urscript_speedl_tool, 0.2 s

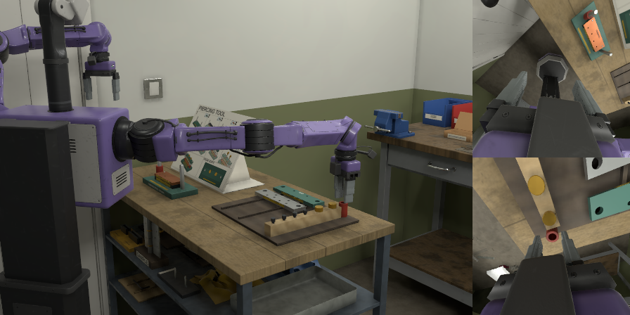R 331 545 1557, 0 100 0, -40 0 92, 40. L -474 260 1834, 0 100 0, 97 0 -23, 94. Base. Camera 621, 0 26 97, 100 1 0

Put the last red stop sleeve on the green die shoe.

speedl(in_tool([-0.013, 0.008, 0.016, 0.00, 0.00, -0.33]), a=5) # right
rq_move(146) # right
speedl(in_tool([0.000, 0.000, 0.000, 0.00, 0.00, 0.00]), a=5) # left
rq_move(0) # left
set_base([0.000, 0.000, 0.00])
